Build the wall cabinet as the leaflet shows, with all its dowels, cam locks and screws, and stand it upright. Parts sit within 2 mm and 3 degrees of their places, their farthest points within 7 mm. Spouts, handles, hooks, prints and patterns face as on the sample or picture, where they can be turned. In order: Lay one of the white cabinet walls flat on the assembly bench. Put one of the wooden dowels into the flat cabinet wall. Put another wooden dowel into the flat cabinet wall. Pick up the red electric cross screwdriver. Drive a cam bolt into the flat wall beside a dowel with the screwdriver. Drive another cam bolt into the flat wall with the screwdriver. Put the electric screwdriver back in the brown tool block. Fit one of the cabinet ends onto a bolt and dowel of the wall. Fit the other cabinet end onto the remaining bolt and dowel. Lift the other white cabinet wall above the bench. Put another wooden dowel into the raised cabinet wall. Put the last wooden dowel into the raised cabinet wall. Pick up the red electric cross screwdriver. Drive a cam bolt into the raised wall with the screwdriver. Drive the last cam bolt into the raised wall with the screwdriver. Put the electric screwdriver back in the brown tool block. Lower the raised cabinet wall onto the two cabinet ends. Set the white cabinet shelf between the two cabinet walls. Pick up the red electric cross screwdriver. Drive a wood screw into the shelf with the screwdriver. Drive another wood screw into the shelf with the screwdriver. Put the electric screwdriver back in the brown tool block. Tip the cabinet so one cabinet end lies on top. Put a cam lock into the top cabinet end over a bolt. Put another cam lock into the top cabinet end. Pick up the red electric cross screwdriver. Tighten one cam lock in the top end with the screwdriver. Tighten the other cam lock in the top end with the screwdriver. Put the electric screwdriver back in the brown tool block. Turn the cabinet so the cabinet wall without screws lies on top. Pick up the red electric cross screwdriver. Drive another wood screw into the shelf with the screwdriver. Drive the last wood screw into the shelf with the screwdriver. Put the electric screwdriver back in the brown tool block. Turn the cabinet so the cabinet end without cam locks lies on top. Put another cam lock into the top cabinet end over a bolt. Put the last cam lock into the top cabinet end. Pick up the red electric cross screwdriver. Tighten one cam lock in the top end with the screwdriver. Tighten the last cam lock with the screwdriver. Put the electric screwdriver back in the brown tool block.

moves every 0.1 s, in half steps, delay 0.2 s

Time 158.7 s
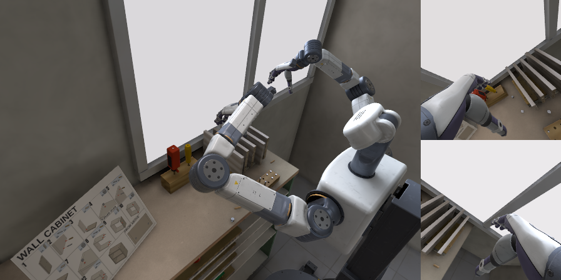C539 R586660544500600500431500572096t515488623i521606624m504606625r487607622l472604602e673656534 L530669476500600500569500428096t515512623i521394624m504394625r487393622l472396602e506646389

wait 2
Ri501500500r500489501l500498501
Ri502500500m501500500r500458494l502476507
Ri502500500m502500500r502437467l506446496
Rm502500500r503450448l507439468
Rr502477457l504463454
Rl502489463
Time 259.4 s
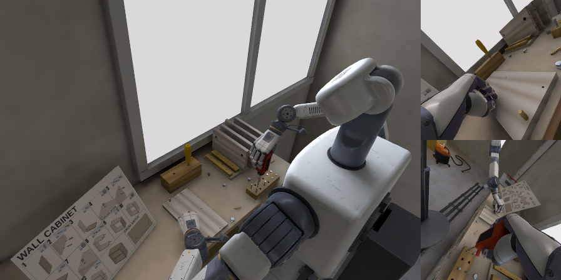C539 R563706463496600496428494431036t515523624i521573625m504574625r488569621l472571609e659641482 L492750418490590542521543412000t515456622i524444625m506444625r490459566l479461559e481686302

R498498504 Lt500519504
L500512497t500520504
Lt500520504
Lt500521504
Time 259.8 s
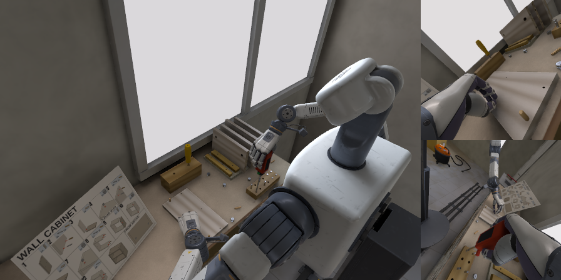C539 R563706464496600496428494431036t515523624i521573625m504574625r488569621l472571609e659641482 L492750418490590542521543412000t516457623i524444625m506444625r490459566l479461559e481686302

Lt500521504
Lt500522505
hold
Lt499523504
hold
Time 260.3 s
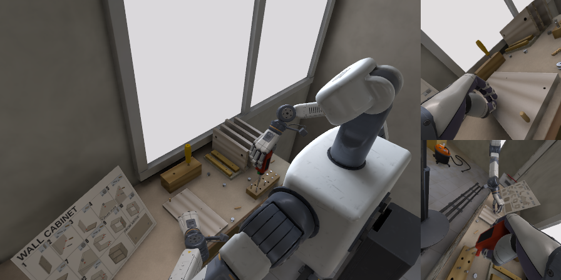C539 R563706464496600495428494431036t515523624i521573625m504574625r488569621l472571609e659641482 L492750418490590542521543412000t515459623i524444625m506444625r490459566l479461559e481686302

Lt499524504
R497500500 Lt499524504
Lt500525504
R498502501
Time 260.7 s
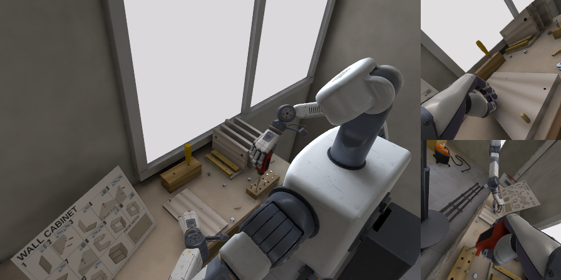C539 R563706464496600495428494431036t515523624i521573625m504574625r488569621l472571609e659641482 L492750418490590542521544413000t515460624i524444625m506444625r490459566l479461559e481686302

R498502501
R498504501
R498504501 Lt499525503
Rt504534487m500488496
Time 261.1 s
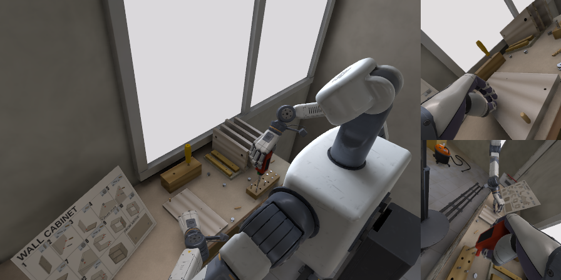C539 R563706464496600495428494431036t515523624i521573625m504574625r488569621l472571609e659641482 L492749418490590542521544413000t515460624i524444625m506444625r490459566l479461559e481686302

R500504500 Lt499526503
R500506500
hold
hold
